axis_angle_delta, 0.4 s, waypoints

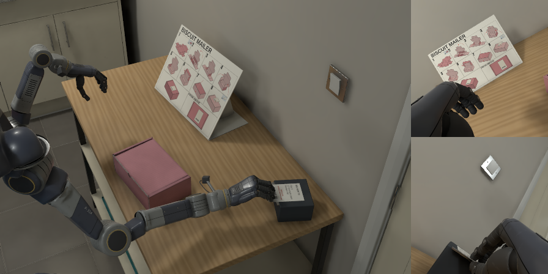R 707 -480 902, 76 -42 -50, 43 -24 87, 0, tips 15 38 124, 21 51 126, 4 53 124, -13 49 123, -28 49 110. L 500 198 1022, 14 -20 -97, -97 16 -18, 50, tips 15 -14 124, 21 -80 125, 4 -79 126, -13 -80 121, -28 -82 109. Base. Camera -181 -1190 2092, 50 57 -65, 75 -66 0

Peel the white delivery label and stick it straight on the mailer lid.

right position: 0.0 0.0 -0.2; thumb: 0.2 1.9 -0.8; index: -0.1 -0.9 -0.4; middle: 0.0 -0.1 -0.1; ring: 0.1 -0.4 -0.2; little: 0.0 0.0 0.0
left position: 0.0 0.0 0.0; gripper: 5.0; thumb: 0.0 -0.1 0.0; index: 0.0 0.0 0.0; middle: 0.0 0.0 0.0; ring: 0.0 0.0 0.0; little: 0.0 0.0 0.0
base: 0.0 0.0 0.0
